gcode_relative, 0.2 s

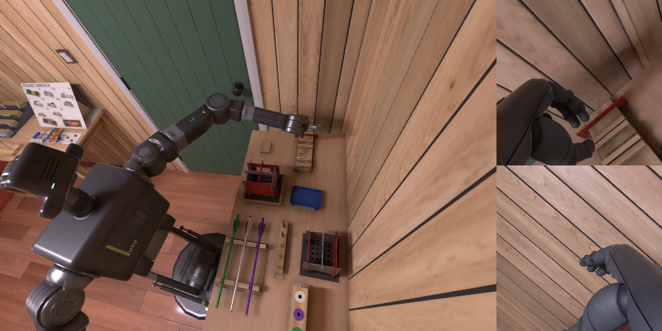R 409 -193 452, 17 98 11, 96 -19 19, 96, tips 15 -12 123, 21 106 124, 4 106 125, -13 107 122, -28 104 102. L 446 684 104, -1 9 -100, -1 -100 -9, 22, tips 15 -28 125, 24 -65 125, 7 -65 125, -10 -40 66, -21 -39 60. Base. Camera 590 -54 981, -32 47 -82, 93 33 -17

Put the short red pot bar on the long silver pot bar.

T2 G91 G1 X-12.0 Y31.8 Z-20.8 A0.1 B-0.3 C4.9 S22.1
